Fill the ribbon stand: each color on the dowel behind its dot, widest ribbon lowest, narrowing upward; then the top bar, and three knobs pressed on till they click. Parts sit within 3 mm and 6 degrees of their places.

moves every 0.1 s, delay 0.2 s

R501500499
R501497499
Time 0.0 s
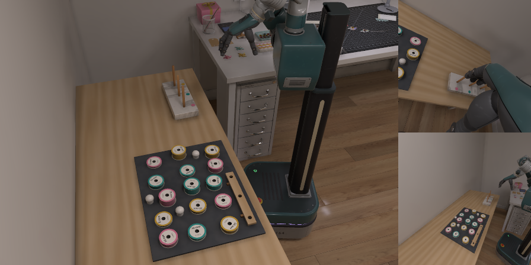C540 R529648550500600499400500505096t515488623i521606624m504606625r487607622l472604602e535595629

R501491499e500491500
R501482500e500482500
R501475500e500476501
R501471499e501476501
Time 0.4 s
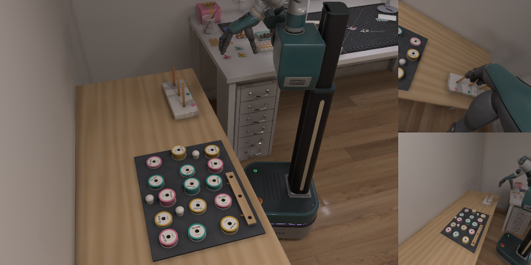C540 R529644550500600499400500505096t515488623i521606624m504606625r487607622l472604602e535592629

R501473499e501477500
R502477499e500478500
R502480499e499479500
R501481499e499479500
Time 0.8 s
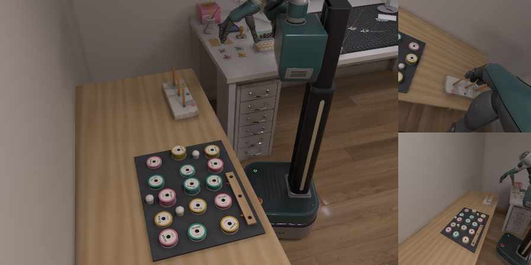C540 R529633550500600499400500505096t515488623i521606624m504606625r487607622l472604602e536583630

R501485499e498480499
hold
hold
hold
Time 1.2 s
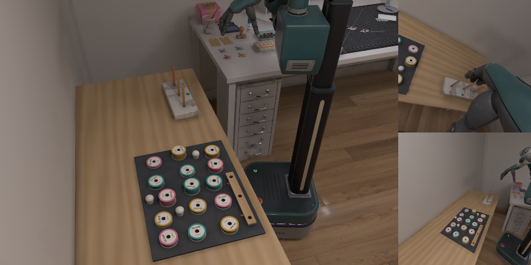C540 R529627550500600499400500505096t515488623i521606624m504606625r487607622l472604602e535575629

hold
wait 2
B499503502
B498509505
B496519511
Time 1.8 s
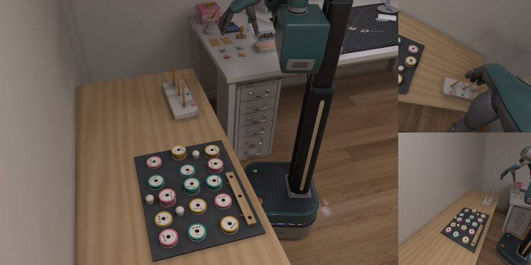C540 R529627550500600499400500505096t515488623i521606624m504606625r487607622l472604602e535575629

B495529517
B492538522
B491545526
B489552530
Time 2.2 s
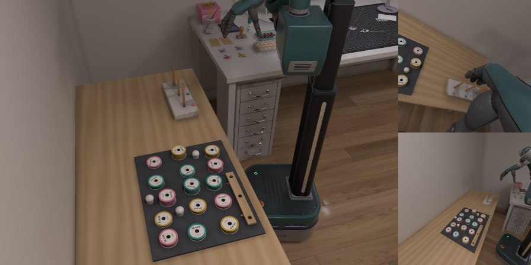C540 R532627540500600499400500501096t515488623i521606624m504606625r487607622l472604602e535575616

B488557534
B486562537
B485565539
B485568540
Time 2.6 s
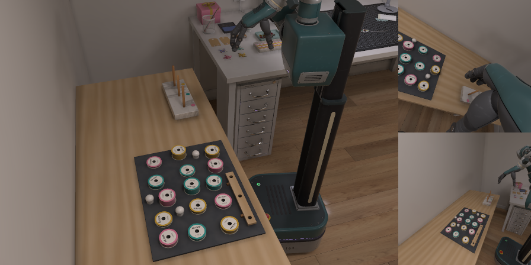C540 R540627513501600499400500493096t515488623i521606624m504606625r487607622l472604602e537575588

B485568540
R501500500 B485568540
B485566539
B486563537
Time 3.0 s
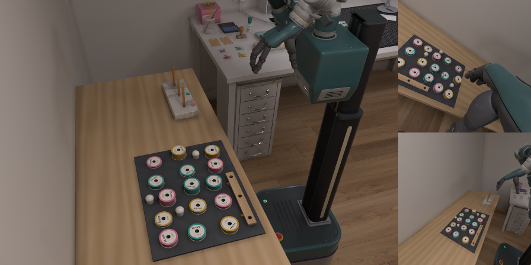C540 R554627479501600499402500482096t515488623i521606624m504606625r487607622l472604602e542575554

B487558534
B489552531
B490546527
B492539523
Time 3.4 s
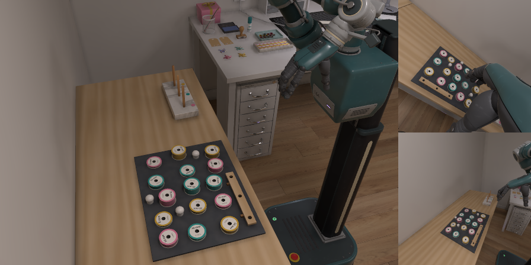C540 R570628450501600499404500472096t515488623i521606624m504606625r487607622l472604602e550575524

B494531518
B496521513
B497512507
hold
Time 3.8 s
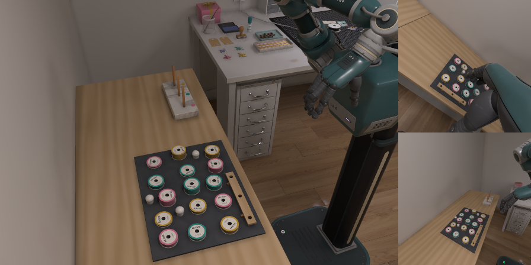C540 R581628433501600499406500466096t515488623i521606624m504606625r487607622l472604602e556575508

hold
hold
hold
hold
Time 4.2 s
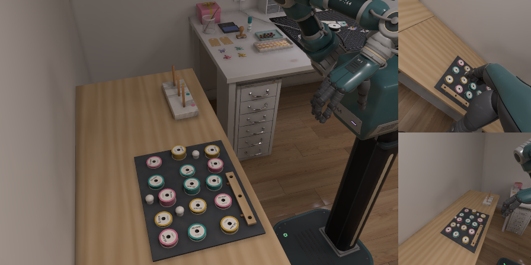C540 R582627432501600499406500465096t515488623i521606624m504606625r487607622l472604602e556575507

hold
hold
hold
hold
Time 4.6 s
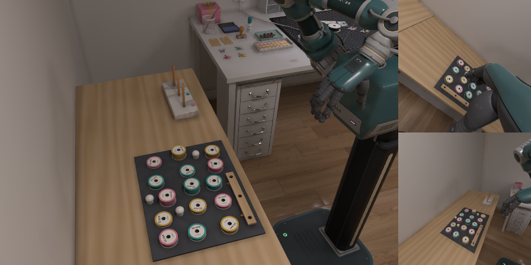C540 R582628432501600499406500465096t515488623i521606624m504606625r487607622l472604602e556575507

Rr500499500
Ri501500500m501500500r500482501l500495503
Ri502500500r501452490l503467506
Rm502500500r502437461l507440489
Ri502500500r502455449l507442460
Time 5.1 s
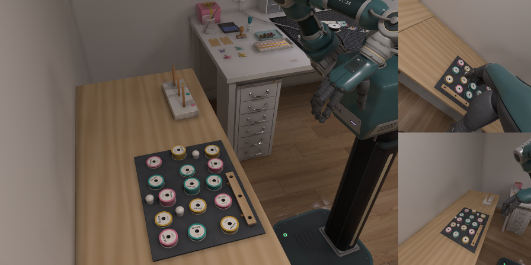C540 R582628432501600499406500465096t515488623i522605624m504606625r488596623l472601604e556575507

Rl502470454
Rr501498480l500494469
Rl501501489
Rr500500495l501500496
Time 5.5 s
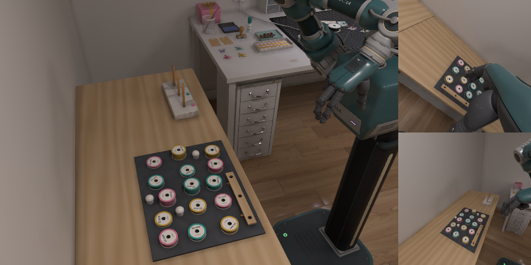C540 R582628432501600499406500465096t515488623i524605624m506606625r490540572l478538566e556575507

R500500499r500500498
R497499498499500499500
R492499496497500499500e489508502
R485499494495500498500e482513503
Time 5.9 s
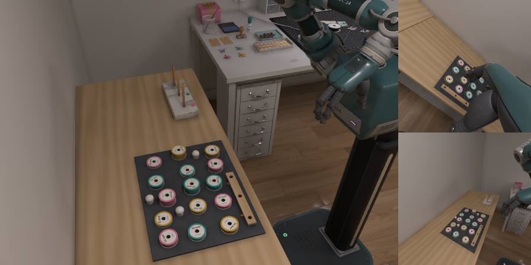C540 R582628432501600499406500465096t515488623i524605624m506606625r490540566l479539560e556576507

R479499493494500497500e476518504
R472499491493501496500e472522506
R467500491491502496500e468528508
R460503490490503496500e466534510
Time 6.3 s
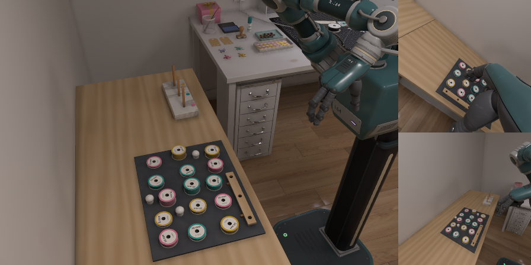C540 R573627429505599491406502465096t515488623i524605624m506606625r490540566l479539560e547582509

R454507491489504496500e464540512
R447512493489505496500e464546514
R443517496490507496500e465551516
R439524500490509497500e469555518
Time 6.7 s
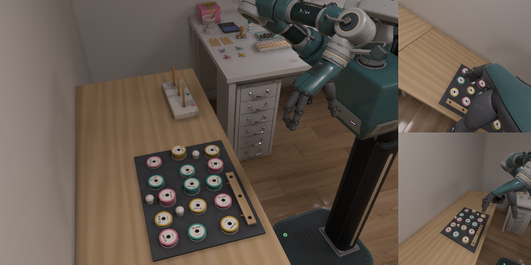C540 R557629425510597479405503469096t515488623i524605624m506606625r490540566l479539560e533597513

R437530504491510497500e473558520
R436537508492511498500e477561523
R436543514494513499500e483561523
R439549519496514500500e488562525
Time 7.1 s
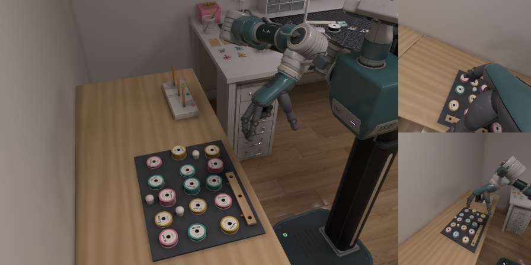C540 R532639425511593465402505480096t515488623i524605624m506606625r490540566l479539560e522620521

R444553524497514500500e494558525
R449555528499513500500
R455556531501513501500e503553526
R462554533503512502500e506551524
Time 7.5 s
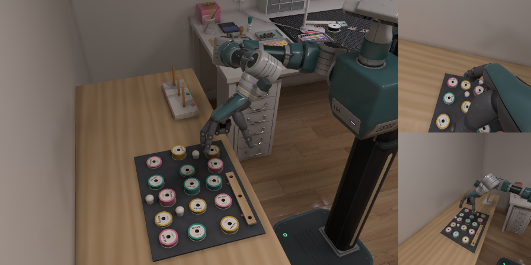C540 R507659433505591459400505498096t515488623i524605624m506606625r490540566l479539560e519643532

R469553533504511502500e509547522
R475547532504510502500e510535523
R481542530504509502500e510528520
R486535526504507502500e509522517
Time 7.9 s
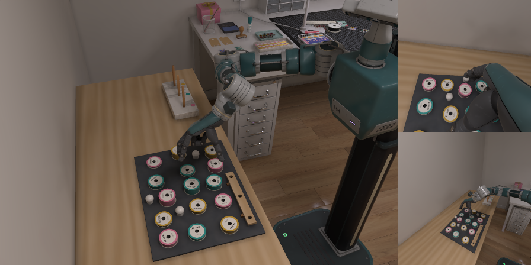C540 R491681447498593462401503514096t515488623i524605624m506606625r490540566l479539560e522661542

R491527521504505501500e508517513
R495518515503504501500e506513509
R498510508
R500504503
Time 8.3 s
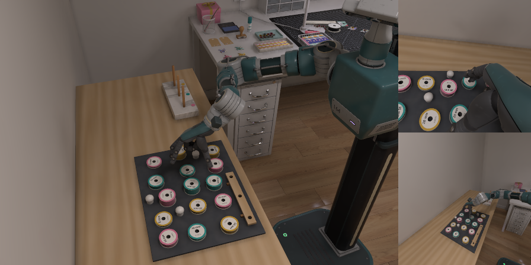C540 R485695458493594468403500524096t515488623i524605624m506606625r490540566l479539560e525668547

hold
hold
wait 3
R502499499
hold
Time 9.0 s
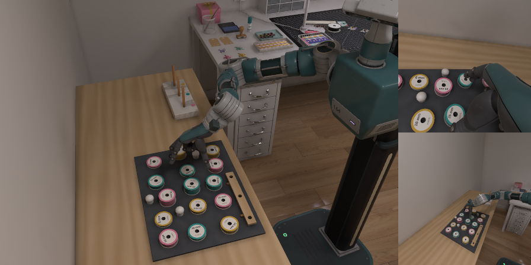C540 R485696459492595469403500524096t515488623i524605624m506606625r490540566l479539560e525669548

R502499499
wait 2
R502508501t500505501i500491501m500494500
R502519502t500511501i500486501m500489500
R503533504t500511501i500491501m500488500
R503540505t500506500i500496500m500495500
R503537505t500505500i500498500m500495500
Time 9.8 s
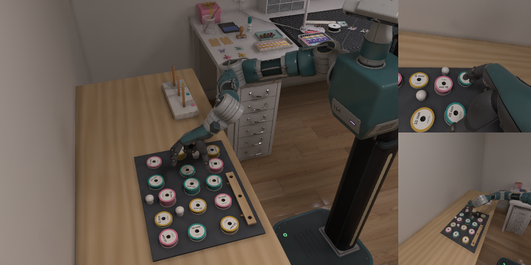C540 R485701459492595469403500524086t515495624i524594626m506598625r490540566l479539560e527672549

R502527503t500513501i499493500m500494500r500500499l500500499e505508504
R502514501t500502500i500499500m500498500l501500500
Rt500499500m500499500
Rm500501500
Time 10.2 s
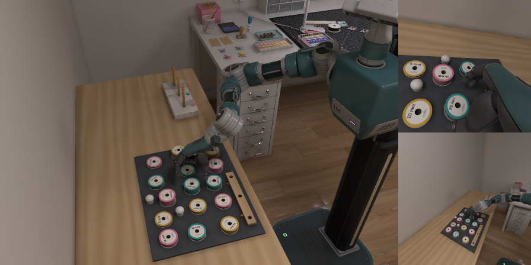C540 R486714461492595469403500524069t515506625i523589626m506591625r490540566l479539559e529676551

hold
hold
R500504500501500501500
R500510500
R501517500
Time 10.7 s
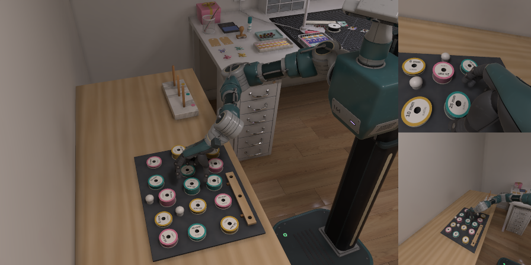C540 R486715461492595469403499524074t515502625i524591626m506591625r490540566l479539560e529677551

R501519499
R501518499
R501513499
R502508500
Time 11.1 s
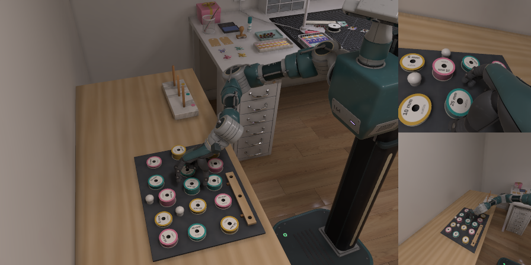C540 R485722461491595470403499524074t515502625i524591626m506591625r490540566l479539560e531680551

hold
hold
hold
Rt500502500i500499500m500497500
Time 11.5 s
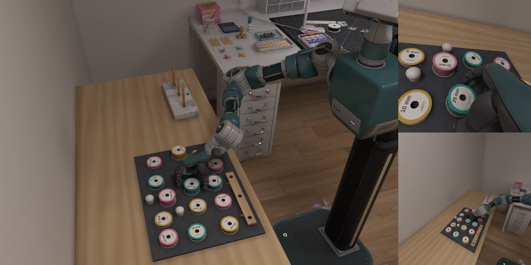C540 R486724461491595469403499524074t515502625i524591626m506591625r490540566l479539560e531681551

Rt500504500i500496500m500495500
Rt500504500
Rt500504500i500496500m500495500
Rt500504500i500496500m500495500
Rt500504500i500496500m500495500
Rt500504500i500496500m500495500
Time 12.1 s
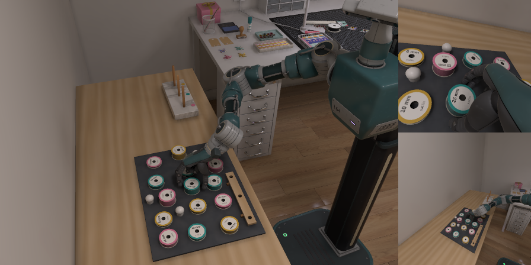C540 R486724461491595469403499524062t515508625i524585626m506584625r490540566l479539560e531681551

Rt500504500i500496500m500495500
Rt500504500i500495500m500495500
Rt500504500i500495500m500495500
Rt500499500i500495500m501500500
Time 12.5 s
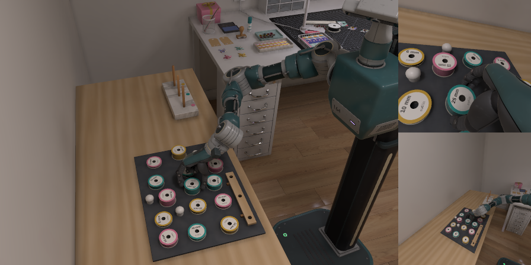C540 R486724461491595469403499524053t515511625i524581626m506579625r490540566l479539560e531681551

Ri500495500
Rt500503500i500499500m500498500
Rt500510499i500498499m500495499r500501499l500500499
Rt501516498i499496499m499492498r500500497l500500497
Rt501516498i499493499
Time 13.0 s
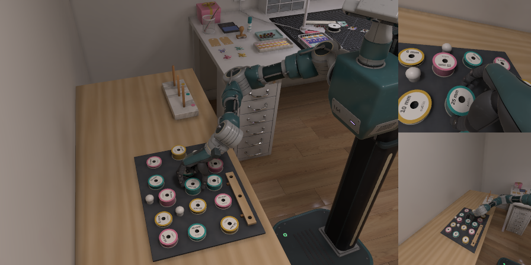C540 R486724461491595469403499524052t515511625i524578626m506577626r490540566l479539560e531681551

R501498500t501515498i499492499m500491498r500500497l501500497
R501490501r500500497l501501497
R500480506
R498472519500501500500t500515498r500500497l500500498
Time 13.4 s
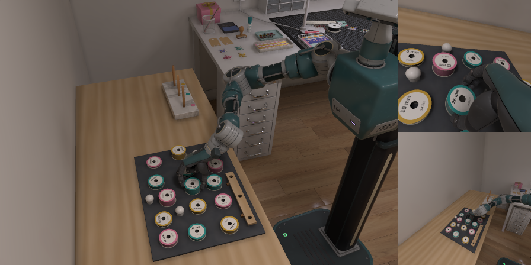C540 R486724462491595470403499524049t516513624i524577625m506577625r490540562l479539556e531680551

R497469534r500500497l500500498e504479532
R496469545501501500500e508475540
R495471550501501500500e513476543
R495475552500502500500r500501498l500501499e518478543
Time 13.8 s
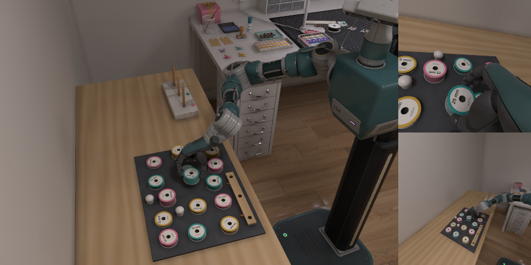C540 R484713471491595469403499525049t515513624i524577625m506577625r490540559l479540553e532673562

R494477553500502500500e522477543
R494478553500502500500
R494480553500502500500r499501499l500501499
R494482554500502500500
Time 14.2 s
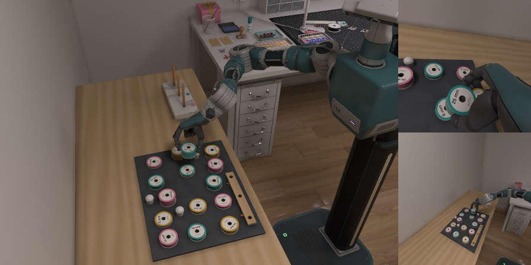C540 R482703492490595470404499528049t515513624i524577625m506577625r491541557l479541552e540664579

R494482555501503500500
R495483555501503500500r500502499
R495484554501503500500
R494485555500502500500
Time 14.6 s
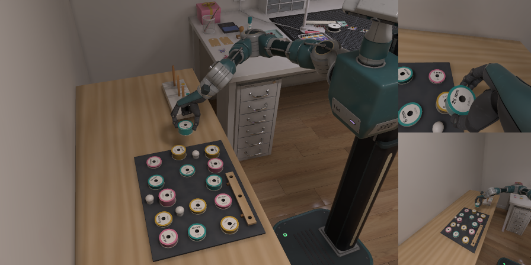C540 R479696514489595471405499531049t515513624i524577625m506577625r490541556l478541551e553655593

R494485555500503500500
R494486556500503500500
R494487555
R494488556500502500500
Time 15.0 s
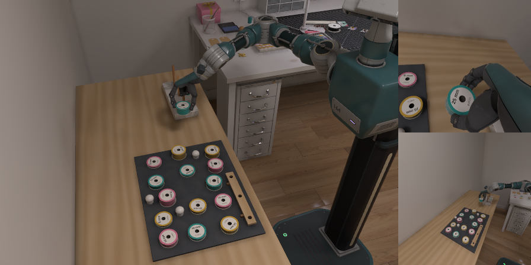C540 R476690536488595471406499535049t515513624i524577625m506577625r490543556l478542551e565646602

R494489556500503500500
R494490556e521489508
R494492556500502500500
R494494557500502500500
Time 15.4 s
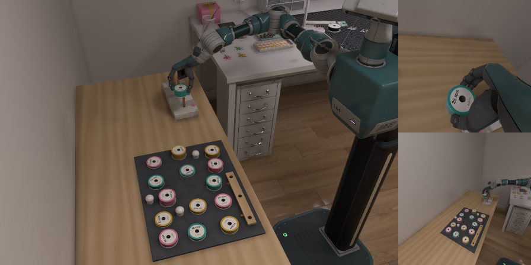C540 R473685562487595471407499538049t515513624i524577625m506577625r490543556l478542551e575640606

R495497557501502500500
R495502554501502500500
R495507550
R496512536
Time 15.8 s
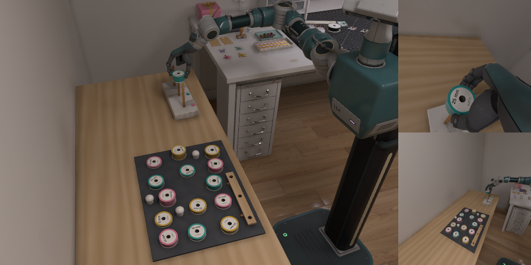C540 R471684582486595472408499540049t515513624i524577625m506577625r490543556l478542551e580637607

R498513522
R500509508
hold
hold
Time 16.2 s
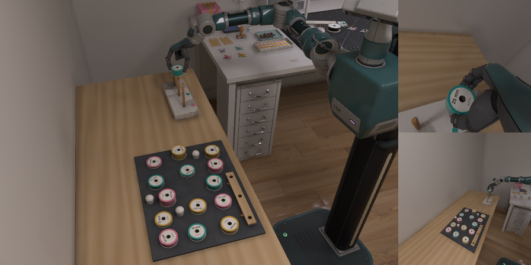C540 R469688596486595472409499541049t515513624i524577625m506577625r490543556l478542551e580637607

hold
R502499499
hold
R501501499
R500503499
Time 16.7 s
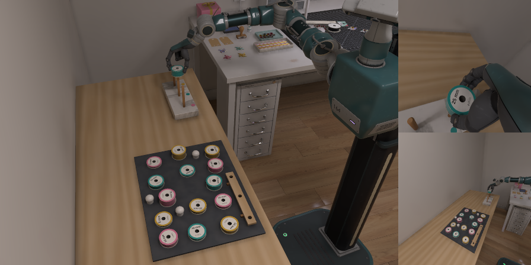C540 R469689596486595472409499541049t515513624i524577625m506577625r490543556l478542551e580637607

R500504499
R500504499
R501504499
R501505499
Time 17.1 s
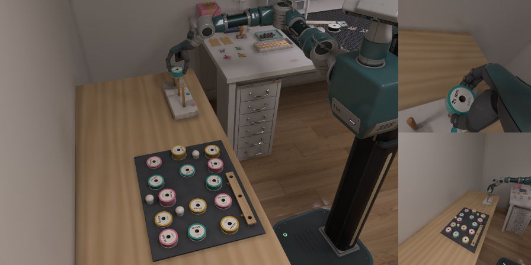C540 R468690596486595472409499541049t515513624i524577625m506577625r490543556l478542551e580637607

R502505499
R502504499
R502502499
hold
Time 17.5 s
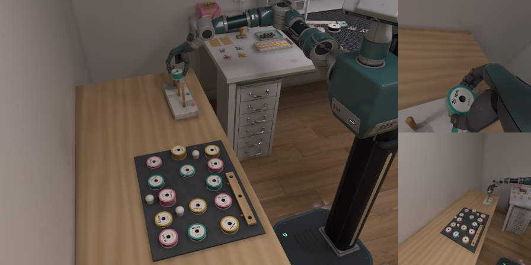C540 R468693596486595472409499541049t515513624i524577625m506577625r490543556l478542551e580637607

hold
hold
R501509499
R501520499
R501534499
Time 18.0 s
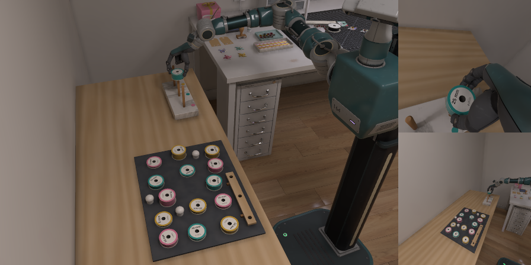C540 R468694596486595472409498541049t515513624i524577625m506577625r490543556l478542551e580637607

R501540499t502515498
R502543499
R502539499
R502529499
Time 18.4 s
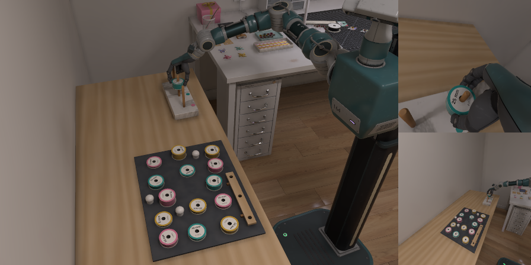C540 R468709596486595472409499541049t516513624i524577625m506577625r490543556l478542551e576640606

R501517499
R501506499
hold
hold
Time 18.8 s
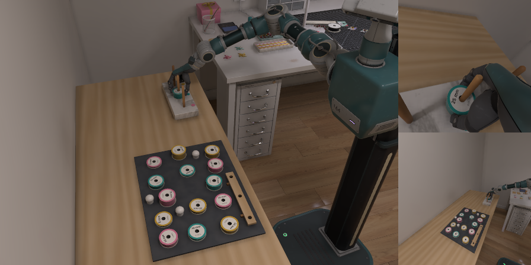C540 R468717596486595472409498541049t516512624i524577625m506576625r490543556l478542551e574642606

Rt500516498
hold
Rt500508500i500497500m500496499
Rt501500500i500499500m500499500
Rt500499500i500501500m500501500
Rt500499500i500502500m500502500
R502495499t500498500i500503500m500503500
R501485499t500498500i500503500m500503500
R501469499t500496500i500506500m500507500r500499504l500500502
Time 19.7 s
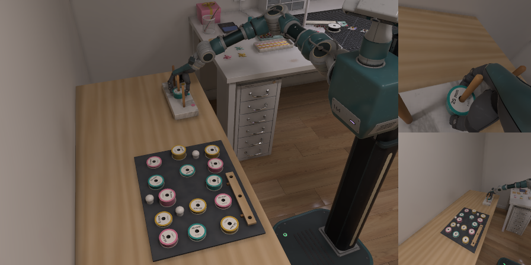C540 R468718596486595472409498541053t516510624i524579625m507578625r490543556l478542551e574642606

R500455499t499498500l500499503
R501450496r500498507l501497504
R501453490t499501500l501498505
R501463477500498500500r500500504l500500503
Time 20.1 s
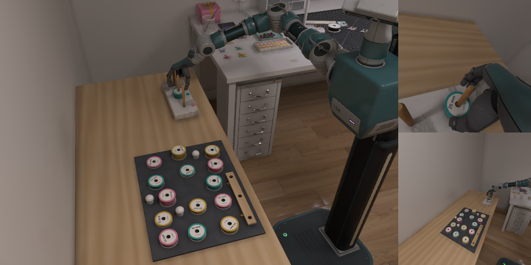C540 R468705596486595472409498541062t516507624i524584625m507585625r490542559l478541553e578638607

R502473461500495500500r500500502l500500503
R503485448500492500500r500500502
R503494443499490500500
R503501442499488500500r500500502l501500501
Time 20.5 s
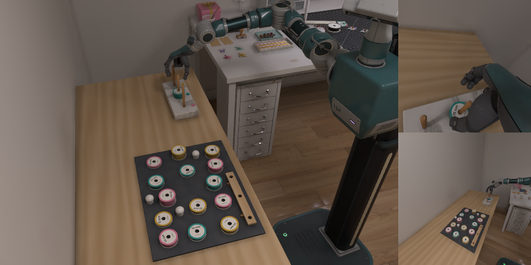C540 R469691585487595472407498537062t515508624i524585625m507585625r490541564l478539558e578638607

R503505442499486500500
R503509442500486499500
R503510443500485500500
R503512443499485500500r500499500
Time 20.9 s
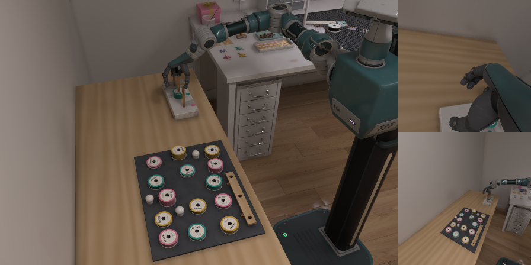C540 R469692562492595469402499521062t515508624i524585625m507585625r490541566l479539559e572642605

R504514444499485500500
R504516444499486500500e475515487
R503516444500486500500e475516485
R503517445500486500500e473516482
